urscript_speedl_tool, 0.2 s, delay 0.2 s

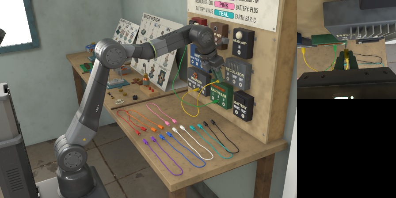R 279 500 1253, 38 91 18, 42 0 -91, 12. Base. Camera 1541, -3 42 91, 100 6 0

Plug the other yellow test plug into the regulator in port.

speedl(in_tool([0.025, 0.003, 0.010, 0.02, 0.01, -0.04]), a=5)
rq_move(255)
set_base([0.000, 0.000, 0.00])
